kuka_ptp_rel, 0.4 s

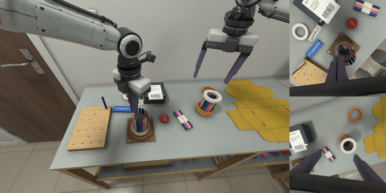R joints 113 51 -100 85 -76 99 -119, 501 -319 1047, 0 0 -100, -45 -89 0, 108. L joints 123 5 -124 90 127 -64 19, 441 4 956, 0 0 -100, -73 -69 0, 1. Torso joints 351. Base. Camera 150 -8 1321, 69 -7 -72, -11 -99 0

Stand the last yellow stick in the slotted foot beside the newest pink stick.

L: PTP_REL {A1 0.04, A2 0.18, A3 0.00, A4 0.11, A5 -0.04, A6 0.00, A7 -0.05}
L: GRIP(18.0)
